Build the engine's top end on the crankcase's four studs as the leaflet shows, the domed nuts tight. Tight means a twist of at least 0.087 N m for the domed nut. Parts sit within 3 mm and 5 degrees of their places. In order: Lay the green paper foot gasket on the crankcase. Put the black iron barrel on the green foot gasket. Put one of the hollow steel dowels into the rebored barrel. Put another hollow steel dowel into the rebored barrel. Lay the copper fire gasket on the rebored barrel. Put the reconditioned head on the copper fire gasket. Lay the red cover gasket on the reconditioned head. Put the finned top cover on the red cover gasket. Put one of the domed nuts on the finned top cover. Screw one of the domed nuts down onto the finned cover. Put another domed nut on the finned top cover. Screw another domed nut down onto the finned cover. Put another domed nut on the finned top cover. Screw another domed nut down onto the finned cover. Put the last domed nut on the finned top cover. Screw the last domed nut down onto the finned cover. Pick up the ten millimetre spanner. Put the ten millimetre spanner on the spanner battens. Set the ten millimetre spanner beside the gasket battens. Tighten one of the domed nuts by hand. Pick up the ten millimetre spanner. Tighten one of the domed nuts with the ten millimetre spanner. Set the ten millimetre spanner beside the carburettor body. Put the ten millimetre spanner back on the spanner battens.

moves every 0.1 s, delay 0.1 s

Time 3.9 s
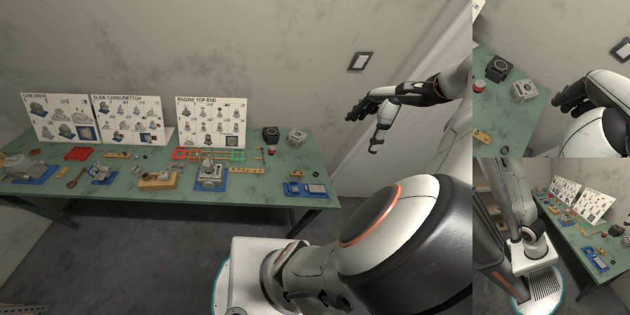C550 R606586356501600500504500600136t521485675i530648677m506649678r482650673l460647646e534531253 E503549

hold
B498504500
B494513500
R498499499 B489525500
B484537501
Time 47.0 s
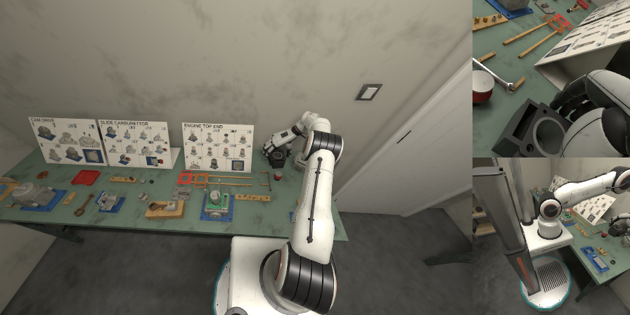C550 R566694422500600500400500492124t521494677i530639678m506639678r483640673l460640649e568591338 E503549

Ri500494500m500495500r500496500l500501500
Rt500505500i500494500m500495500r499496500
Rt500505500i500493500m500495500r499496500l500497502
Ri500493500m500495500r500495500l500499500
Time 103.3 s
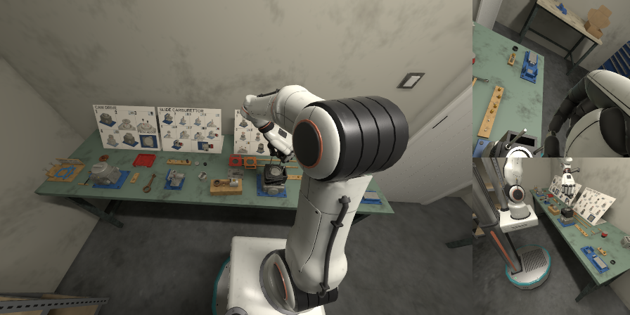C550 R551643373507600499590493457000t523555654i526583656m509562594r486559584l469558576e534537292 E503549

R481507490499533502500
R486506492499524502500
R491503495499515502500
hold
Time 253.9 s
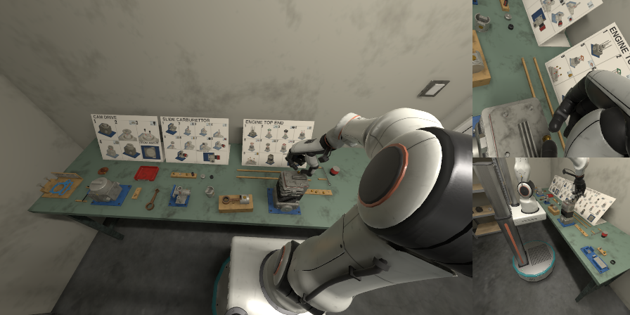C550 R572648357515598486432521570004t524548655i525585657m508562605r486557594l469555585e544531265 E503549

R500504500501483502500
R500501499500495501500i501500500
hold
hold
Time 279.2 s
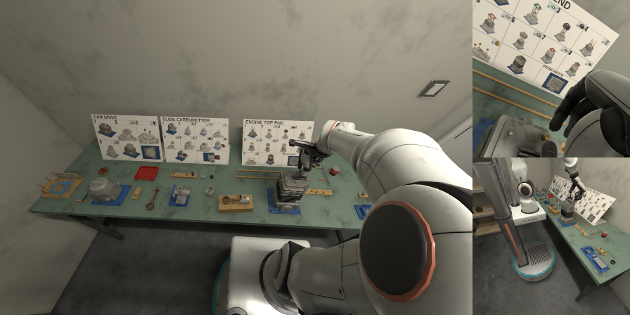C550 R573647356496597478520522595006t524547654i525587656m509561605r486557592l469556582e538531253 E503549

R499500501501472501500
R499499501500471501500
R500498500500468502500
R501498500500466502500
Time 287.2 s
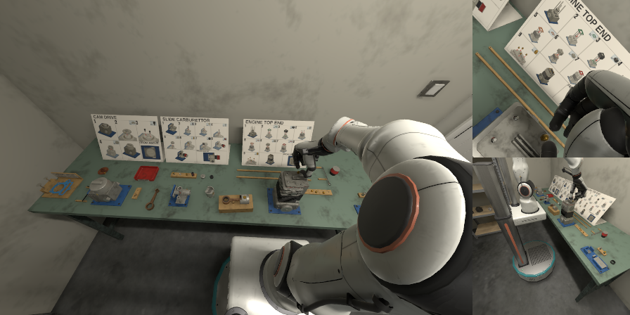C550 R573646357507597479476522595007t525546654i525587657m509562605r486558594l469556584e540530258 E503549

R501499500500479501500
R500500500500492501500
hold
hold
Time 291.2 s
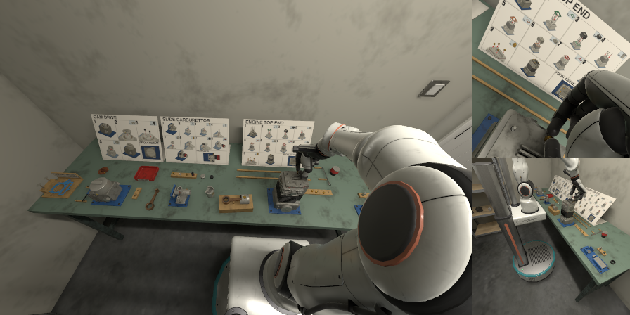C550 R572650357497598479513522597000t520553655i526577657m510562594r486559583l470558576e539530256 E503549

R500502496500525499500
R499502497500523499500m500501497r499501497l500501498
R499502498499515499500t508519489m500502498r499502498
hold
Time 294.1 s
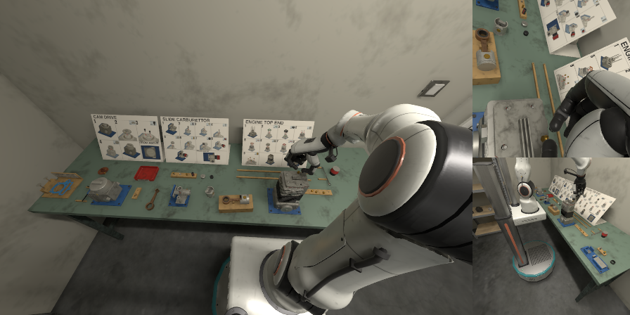C550 R572646358515598488422519559004t525549654i525586656m509562605r486557593l470555584e546531268 E503549

R501502499505467513500t501507498m500500495r500500496
R502503500504466516500t500497501i500501501m500500503r500500502l500500502
R502504501502473515500t499495502m500500503r500500503l500500503
R501503501500486509500m500500503
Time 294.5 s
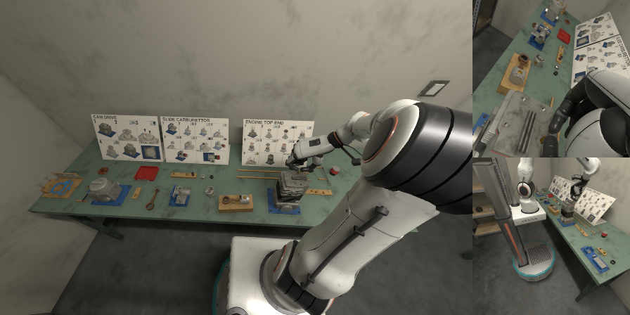C550 R571647358499600501401498515000t525552653i526583655m509561602r486557591l470556582e555534280 E503549

Rm500501502r500500502l500500502
hold
Rr500500501
hold
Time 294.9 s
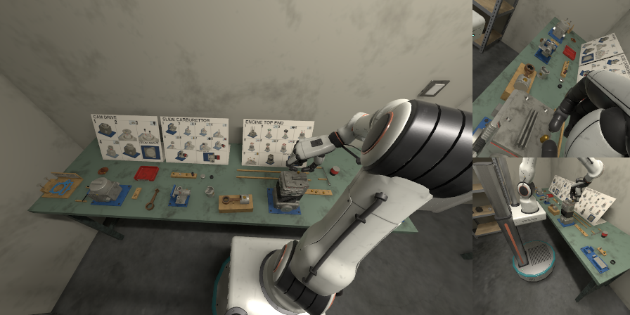C550 R571648358494600500401494508004t524548654i526585656m509562605r486557594l469555585e559536286 E503549

hold
R499501498
R499504496500498500500
R500504496
R500503498
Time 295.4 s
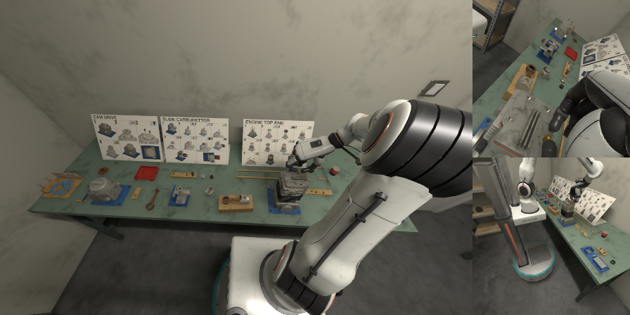C550 R571649358494600500400494506004t524548654i526585656m509562605r486557594l469555585e559536286 E503549

R500502499
hold
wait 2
Rt500505500i500495500
hold
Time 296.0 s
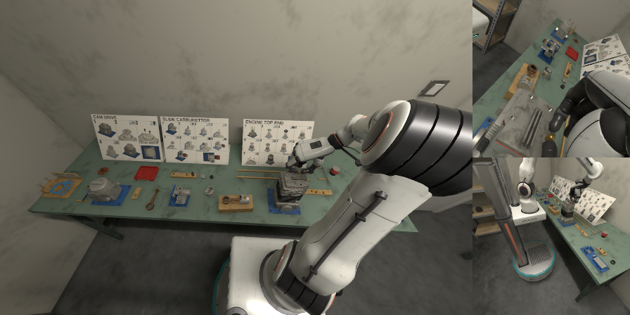C550 R571650357494600500400494506004t524548654i526585656m509562605r486557594l469555585e559537286 E503549

R500499499500501499500
Rt500503500i501495500
Ri501495500
Rt500503500i500499500
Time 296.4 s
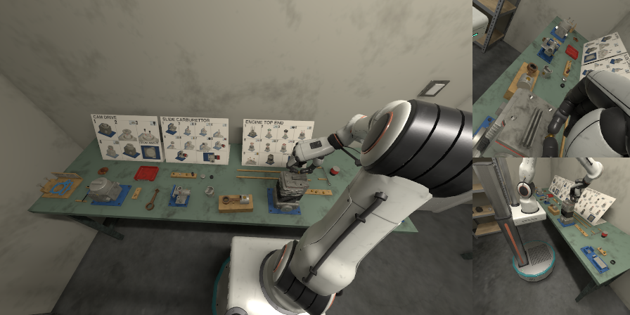C550 R571650357494600500400494507000t524553654i526580657m509562605r486557594l469555585e559536286 E503549

Rt501504497i501495496m500500499r500500498l501500498
Rt502511494i502488493m500499495r500500496l501501496
Rt502516491i503483490r500500496
Rm500500495r500500496l501501496
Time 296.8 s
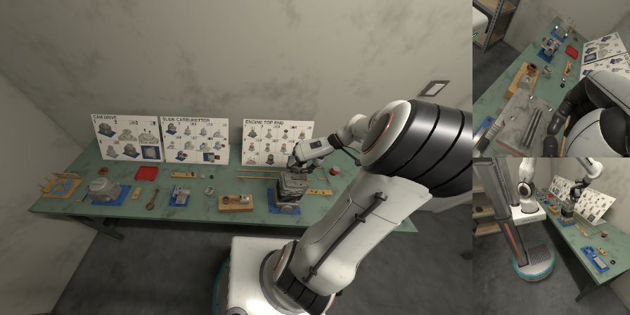C550 R571650357494600500400494507000t524554654i526579656m509562602r486557591l470556582e559536286 E503549

R500500499500502500500t502516492i503484491m500500495r500500496l501501496
R500500499500510500500t502511495i502488494r500500496
R500500499500519499500t501509496i501491496m500500496r500501496l500501497
R500499499500523498500t502510495i502489494m500500496r500501496l500501497
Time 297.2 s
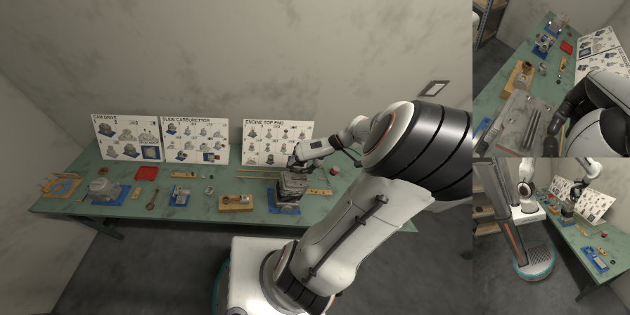C550 R571650357495600500402495517000t524554654i526579657m509562597r486557586l470557578e558536285 E503549

R500499499500524496500t502512494i502487493m500500496r500501496l500501497
R500499500499525495500t503514493i503486492m500500496r499501496l500501497
R500499500498523495500t504516492i503484491m500501497l500501497
R500499499499515496500t505518490i504483490m500501497r499502498
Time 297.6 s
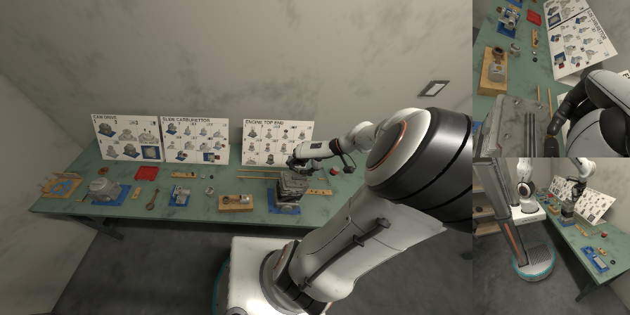C550 R572650358500600499414501551000t522553655i526578657m509562592r486558582l469559574e553533275 E503549

R500499499m500502498r500502498
hold
Rr500502499
Rt505514493i503487493
R500498499t502505498i501495498r499500500
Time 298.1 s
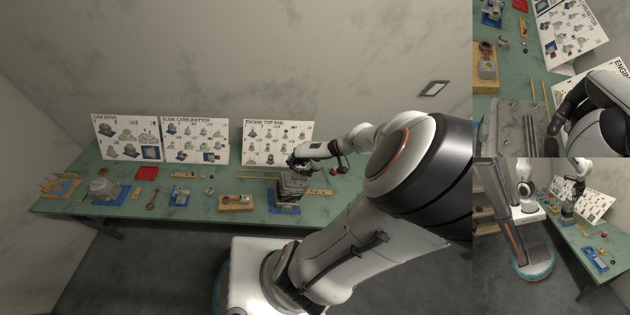C550 R572650357502600498419503558000t522553655i526578657m509564589r486560580l469559572e550532271 E503549

R500496499t500499500i500501500r500499500
R500494499500499500500t499498500
R500493499500496500500t499497500i499502500
R500496500501484502500t500496500i499505500m500499503r500499502l500499502
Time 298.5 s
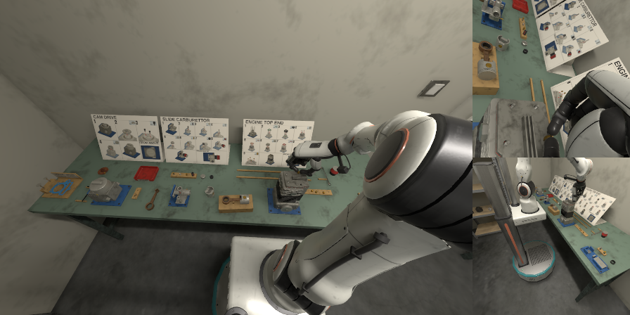C550 R572648357502600498419503558000t522553655i526579657m509564589r486560580l469559572e549531271 E503549

R500499501502472505500t501496500i499505500m500499508r500496504
R501501503502466506500t502498500m500499508r500498508l501497507
R500502502501467506500m499500509l501498505
R499502501499479504500m500500503r500500505
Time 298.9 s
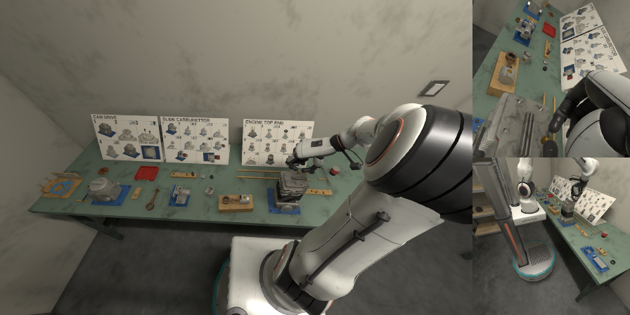C550 R571647358498600502404497526004t523549655i525584657m509563596r486557584l469558575e555534279 E503549

Rt501500500m500500503r500500503l501498504
Rm500500503r500500503l501498504
Rr500500503
R500500499500499500500m499500503r500500503l500500502
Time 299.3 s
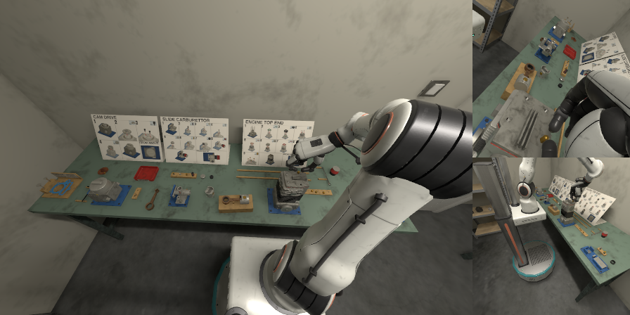C550 R571648358494600500400494508004t524548655i525585657m509562600r486557590l470555582e559536285 E503549

R500502498500494500500m500500503r500500503l500501502
R499505496500490500500m500500503
R499506497500493500500
R500504499
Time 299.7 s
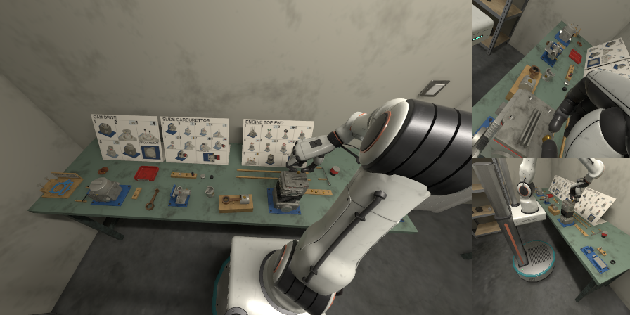C550 R571649358494600500400494500004t524548655i525585657m509562604r486557594l470555584e559537287 E503549

R500502499500503499500
R500500499500507498500
hold
R500499499500502499500
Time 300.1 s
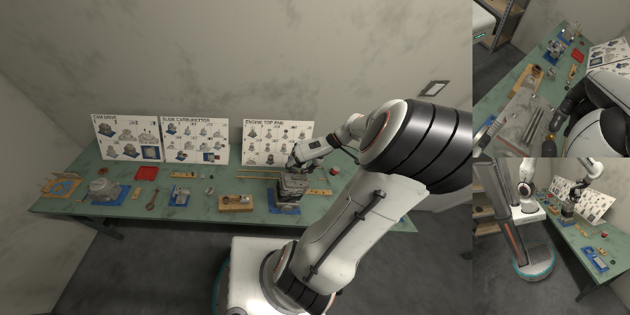C550 R571650358496600500400496503004t524548655i525585657m509562605r486557594l470555584e559537287 E503549

hold
hold
R499501499t500503500i500497500
Rt500505500i501494500
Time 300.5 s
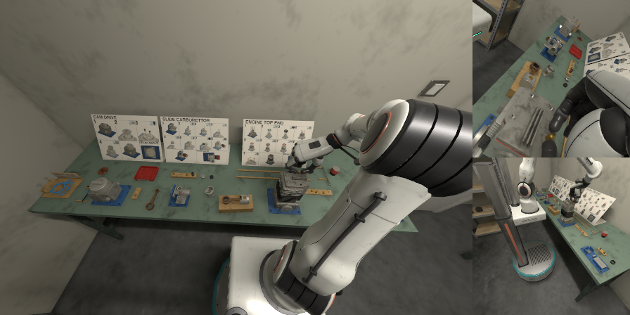C550 R571650358496600500400496505004t524548655i525585657m509562605r486557594l470555584e559536286 E503549

R500501499
Rt500504500i500494500
R500501499500501500500t500504500i499501500
hold
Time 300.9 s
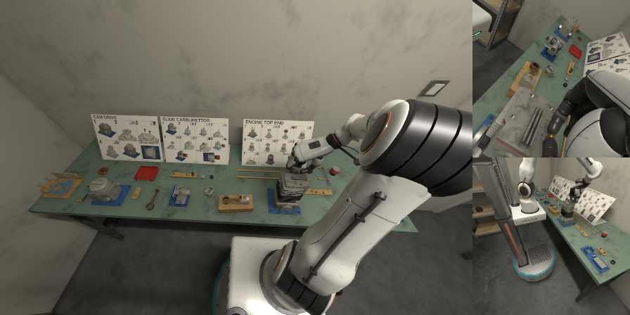C550 R571650358496600500400496505000t524552655i526580657m509562605r486557594l469555585e559536286 E503549

Rt500504499
Rt500505499
hold
hold
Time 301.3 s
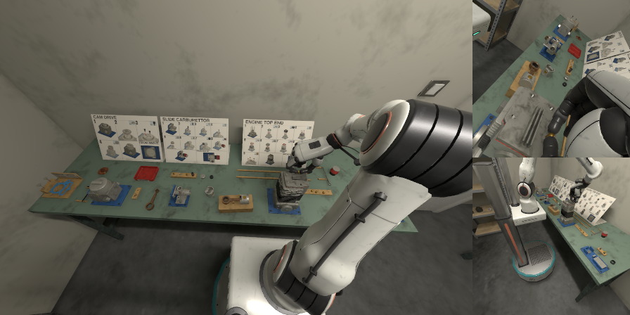C550 R571650358496600500400496506000t524555655i526582657m509562605r486557594l469555585e558536286 E503549

Rt501506497i501493497m500500498r499501498l501500499
Rt502512493i503486493m500499495r500500496l501501496
Rt503518490i504482490r500500496
Rt503518490m500500495r500500496l501501496
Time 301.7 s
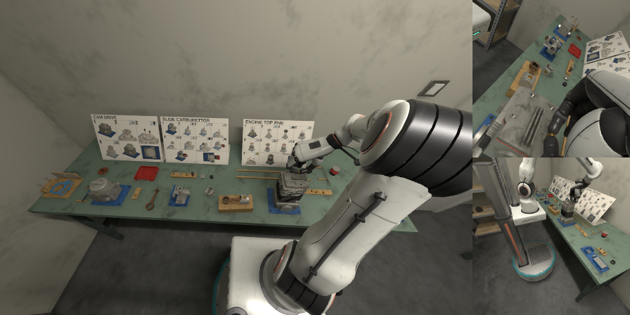C550 R571651358496600500400496506000t524555655i526580657m509562603r486557592l470555583e559536286 E503549

R499500498500501499500t503519490m500500495r500500496l501501496
R498500498500506498500r500500496
R497502501501510497500i496490494m500500496r500501496l500501497
R496503501500508498500t504515493m500500496r500501496l500500497
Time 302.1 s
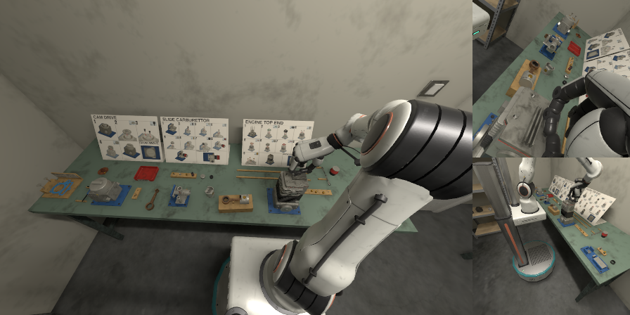C550 R572650357498600500400498510000t523559652i533571652m509562597r486557587l471557578e557536285 E503549

Rm500500496r500501496l500501497
Ri498490494m500500496r499501496l500501497
Rt505516493i499489494m500501497
R496503503499501500500t505516492m500501497r499502498l500501498
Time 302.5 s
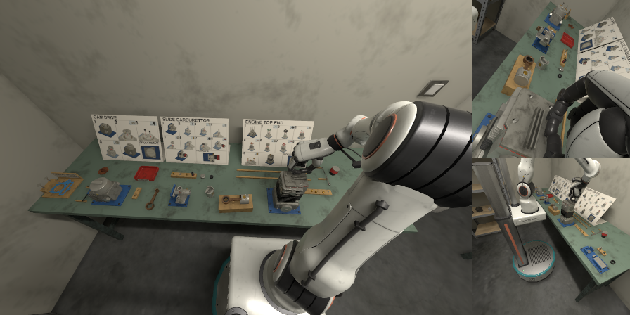C550 R572650357500600500401499517000t522560652i531571653m509562592r486558582l470558574e556535283 E503549

R495503502499506498500i497493497m500502498r500502498
R496503504500511497500i499491495l500501499
R496503505499508498500r500502499
R496503504499503499500t506516494i499492496
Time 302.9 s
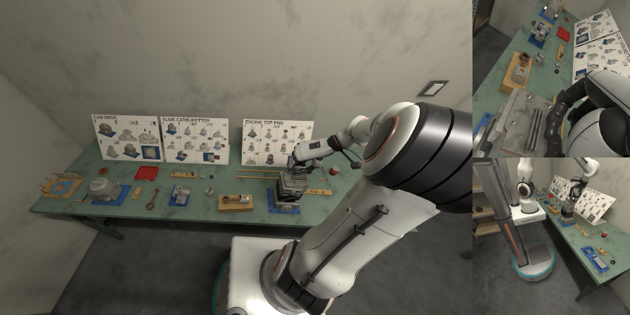C550 R572650357502600500403502525000t521560652i530568652m509564589r486560580l469559572e555534280 E503549

Rt505513496i498495498m500500501
Rt506511497i498497499m500499502r500499501l501499502
R497503506500501499500t507508499i499499500m500499504r500499503l501499503
R498503508499506497500t508505500i499502501m500499505r500498504l501498504
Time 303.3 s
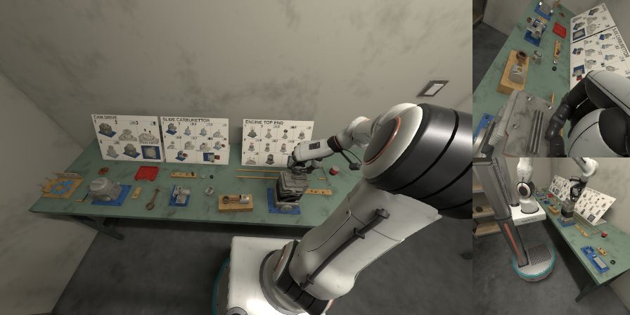C550 R572650356502600499404502527000t516560652i528568653m509564590r486561580l469559572e554534280 E503549

R498503508498510496500t508504501i499503502m500499506r500499505l501498504
R498503508499507497500m500499505r500499504l501498504
R499503508500503498500m500500504r500499504l501499503
R499503508
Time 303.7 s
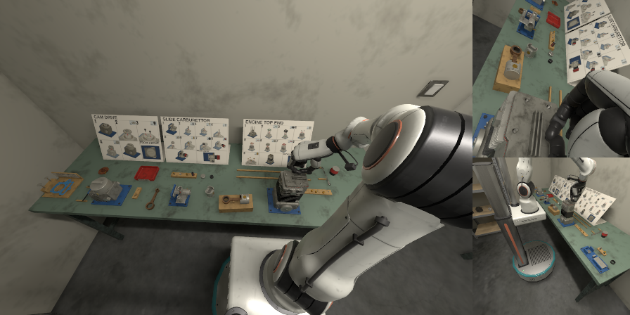C550 R572650356505600497407506536000t516559652i528567653m509562596r486559586l470557578e552533277 E503549

Rm500500503l500500502
R499503508500501499500
R499503508499506498500
R499503508498510496500
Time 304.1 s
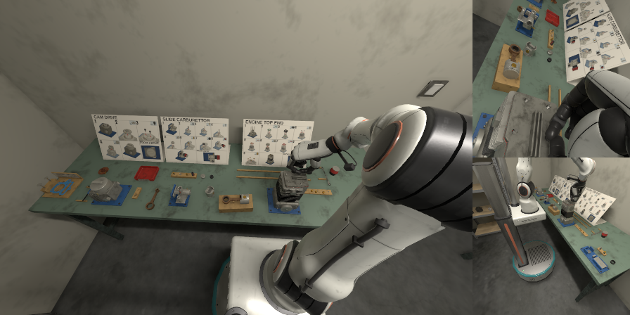C550 R571650356506600498407506537000t516559652i528567653m509562599r486558588l469556580e552533277 E503549

R500503508499508497500
hold
R501503508
hold
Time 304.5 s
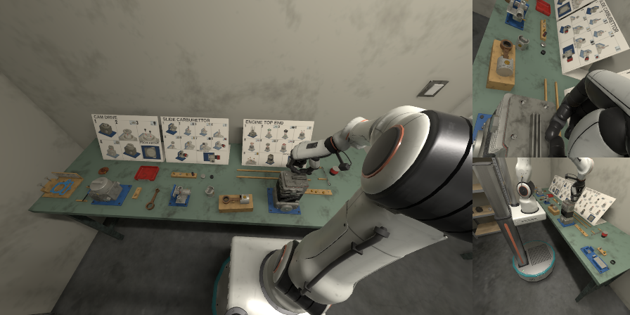C550 R571650356508600495412509546000t516559652i528568653m509562600r486558588l469556580e550532274 E503549

Rt508505500r500500501l501500500
R501502508t507502501i499507502m499500502r500499502l501500501
R501501508t506496502i498513503m499500503r500500503l501500502
R501500508500501499500t508491503i497517504r500500503l500500502
R501499508499502499500t508490503i497518504m500500503r500500503l500500503
